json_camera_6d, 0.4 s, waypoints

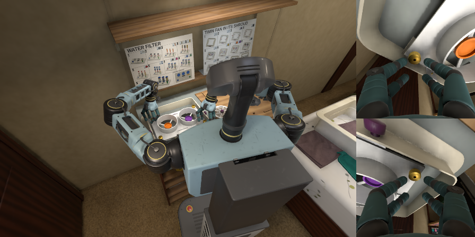R 156 12 1009, -19 85 49, 76 45 -48, 30, tips 18 -23 131, 19 23 131, -19 21 130, -19 -22 131. L -172 4 1049, -8 84 54, 85 33 -40, 30, tips 18 23 131, 19 -23 131, -19 -21 130, -19 21 130. Base. Camera 828, -6 -69 -72
{"right": {"position": [0.156, 0.012, 1.009], "rotation": [0.627, -0.277, 0.728, 0.755, 0.445, -0.481], "gripper": 0.030, "thumb": [0.018, -0.023, 0.131], "index": [0.019, 0.023, 0.131], "middle": [-0.019, 0.021, 0.130], "ring": [-0.019, -0.022, 0.131]}, "left": {"position": [-0.172, 0.004, 1.049], "rotation": [0.518, -0.427, 0.741, 0.852, 0.335, -0.403], "gripper": 0.030, "thumb": [0.018, 0.023, 0.131], "index": [0.019, -0.023, 0.131], "middle": [-0.019, -0.021, 0.130], "ring": [-0.019, 0.021, 0.130]}, "base": [0.000, 0.000, 0.000]}

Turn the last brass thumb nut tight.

{"right": {"position": [0.171, 0.019, 1.009], "rotation": [-0.289, -0.544, 0.788, 0.951, -0.256, 0.173], "gripper": 0.030, "thumb": [0.018, -0.022, 0.131], "index": [0.019, 0.023, 0.131], "middle": [-0.019, 0.023, 0.131], "ring": [-0.019, -0.023, 0.131]}, "left": {"position": [-0.160, -0.005, 1.041], "rotation": [-0.239, -0.291, 0.926, 0.953, -0.254, 0.165], "gripper": 0.029, "thumb": [0.018, 0.023, 0.131], "index": [0.019, -0.023, 0.131], "middle": [-0.019, -0.022, 0.131], "ring": [-0.019, 0.022, 0.131]}, "base": [0.000, 0.000, 0.000]}
